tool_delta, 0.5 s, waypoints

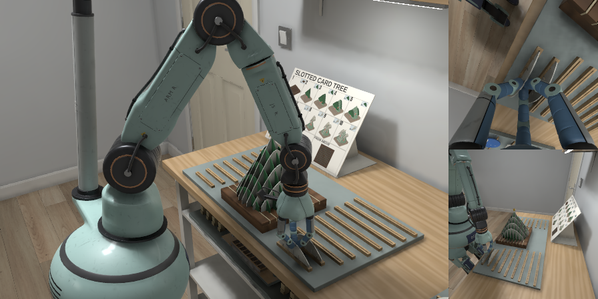R 140 734 975, 0 100 0, 86 0 50, 1, tips 0 -9 147, 6 5 146, -7 5 146. Base. Camera 797, -2 43 90, 100 5 0

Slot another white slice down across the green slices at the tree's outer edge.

R504503457498501486499t500511496i491493494m509494495 B500500500
